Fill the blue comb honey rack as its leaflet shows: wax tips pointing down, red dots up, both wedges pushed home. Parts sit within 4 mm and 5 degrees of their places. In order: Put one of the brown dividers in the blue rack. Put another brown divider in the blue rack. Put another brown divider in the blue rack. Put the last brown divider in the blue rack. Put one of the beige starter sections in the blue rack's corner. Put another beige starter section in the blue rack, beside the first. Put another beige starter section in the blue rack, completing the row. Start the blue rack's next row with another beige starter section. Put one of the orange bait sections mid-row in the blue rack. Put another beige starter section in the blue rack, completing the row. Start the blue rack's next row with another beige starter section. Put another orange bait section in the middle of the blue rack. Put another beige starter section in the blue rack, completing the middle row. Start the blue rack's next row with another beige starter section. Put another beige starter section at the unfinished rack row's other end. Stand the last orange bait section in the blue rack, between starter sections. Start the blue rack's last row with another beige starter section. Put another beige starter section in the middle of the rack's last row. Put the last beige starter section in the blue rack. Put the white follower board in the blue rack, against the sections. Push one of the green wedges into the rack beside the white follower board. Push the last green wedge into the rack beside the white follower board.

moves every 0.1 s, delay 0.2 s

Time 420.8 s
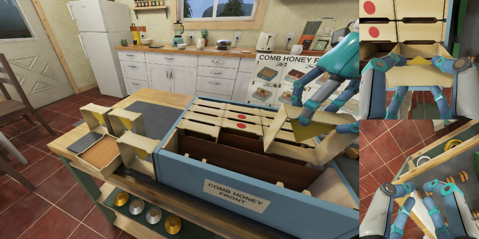C534 R621539225503600501511499599022t500482623i518500623m500518623r482500623e629459158 L563536298504599510592493539056t500534623i534500623m500465623r466500623e489482304 E528534

L501501502495500502500
L502503505493500502500
L502508506494500502500
L502514505496500502500
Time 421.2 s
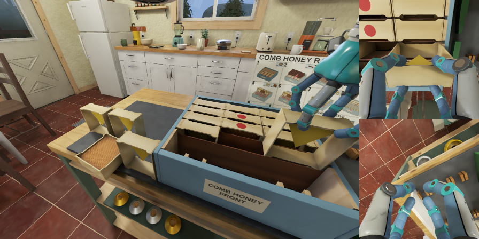C534 R621539225503600501511499599022t500482623i518500623m500518623r482500623e629459158 L563537298502600504592497539056t500534623i534500623m500465623r466500623e490483303 E528534

L501524502498500501500
L500532500
L500533500
L500529499
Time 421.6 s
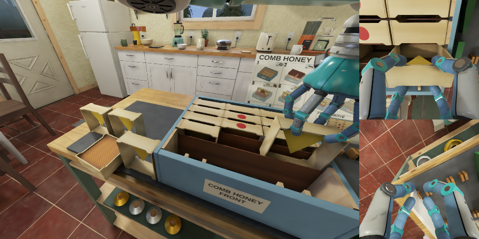C534 R621539225503600501511499599022t500482623i518500623m500518623r482500623e629459158 L564546300499600499592501539056t500534623i534500623m500465623r466500623e492489300 E528534

L499518499
L499508499t500499500i499500500m499502500
L499503499m500501500r501500500
L500500499t500501500i501500500m500499500r499500500
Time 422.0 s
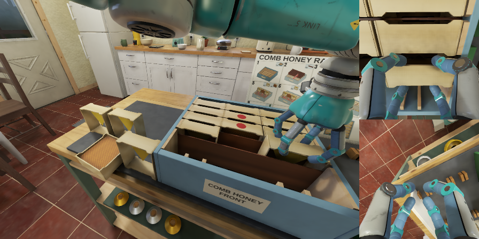C534 R621539225503600501511499599022t500482623i518500623m500518623r482500623e629459158 L564557300499600499592501539056t500534623i534500623m500465623r466500623e493493297 E528534

Lt500502500i502500500m500498500r498500500
Lr498500500
hold
hold
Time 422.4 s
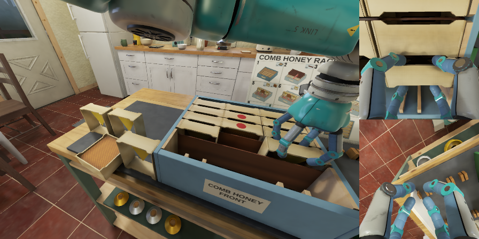C534 R621539225503600501511499599022t500482623i518500623m500518623r482500623e629459158 L564558300499600499592501539059t500536623i536500623m500464623r464500623e493493297 E528534

hold
L499491500t500504500i504500500m500496500r495500500
L498482500
L492474501i504500500
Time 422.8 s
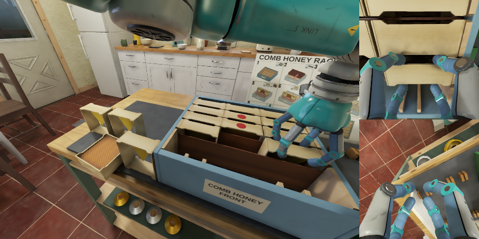C534 R621539225503600501511499599022t500482623i518500623m500518623r482500623e629459158 L564557300500600499592501539061t500537623i537500623m500463623r463500623e492493297 E528534

L484471502t500503500i504500500m500496500r496500500
L473479504499496499500t500511500i511500500m500489500r489500500e473500527
L464490506499493498500t500519500i519500500m500481500r482500500e462507530
L457496507499492498500t500525500i525500500m500475500r475500500
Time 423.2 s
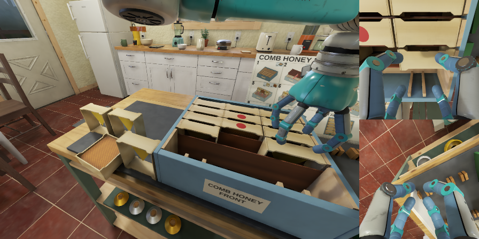C534 R621539225503600501511499599022t500482623i518500623m500518623r482500623e629459158 L557547301500600499591500541072t500543623i543500623m500457623r457500623e485490307 E528534

L452498508499492499500t500520500i521500500m500479500r479500500
L449498508499492499500r487500499
L449498507499492498500
L450498507498493498500
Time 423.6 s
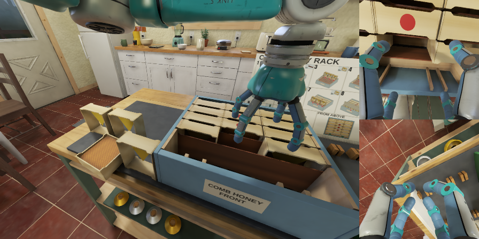C534 R621539225503600501511499599022t500482623i518500623m500518623r482500623e629459158 L536546305504600498585498552123t500568623i568500623m500432623r432500624e463492319 E528534

L449498508498493498500t500501500
L449497508499492499500
L449497508499492499500
L450498508499492498500
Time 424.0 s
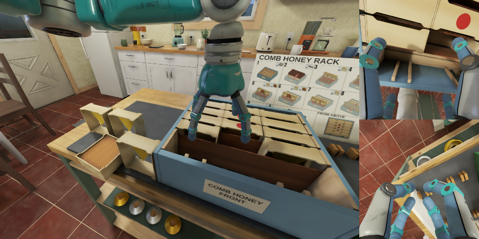C534 R621539225503600501511499599022t500482623i518500623m500518623r482500623e629459158 L514545309508600497578496562126t500570623i569500623m500431623r431500623e439493324 E528534

L450498508499492498500t500499500
L449498508499493499500
L450498508499493499500
L450498508499492498500
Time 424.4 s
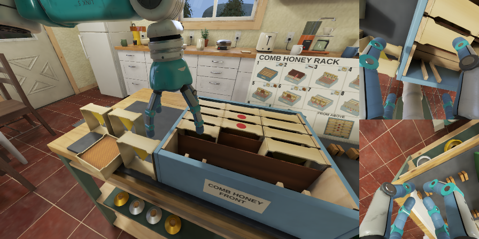C534 R621539225503600501511499599022t500482623i518500623m500518623r482500623e629459158 L492545312511599497570494571125t500569623i569500623m500431623r431500623e414491323 E528534

L449498508499492498500
L450497508499492498500
L450498508499492498500
L449498508499493498500
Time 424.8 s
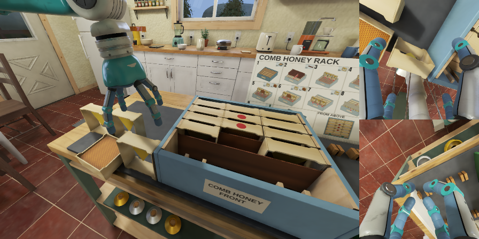C534 R621539225503600501511499599022t500482623i518500623m500518623r482500623e630459158 L469544316514599498561493579125t500569623i569500623m500431623r431500623e390483313 E528534

L450498509499493498500
L451498509499492499500
L453498508499492499500
L460500506500493498500
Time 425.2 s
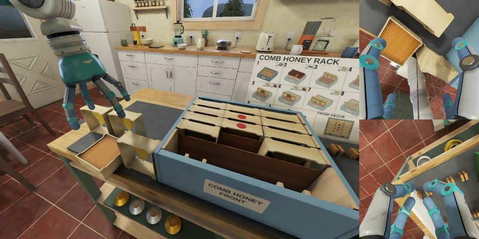C534 R621539225503600501511499599022t500482623i518500623m500518623r482500623e630459158 L447544320517598498551493586125t500569623i569500623m500431623r431500623e374467299 E528534

L469504505500495499500
L481509503500497500500
L491513501
L496509500500500500500
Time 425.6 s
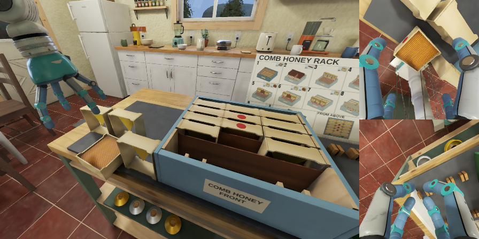C534 R621539225503600501511499599022t500482623i518500623m500518623r482500623e630459158 L434546323519598499544492590125t500569623i569500623m500431623r431500623e369458291 E528534

L499502500
hold
hold
hold
Lt500501500i505500499m500499500r495500499
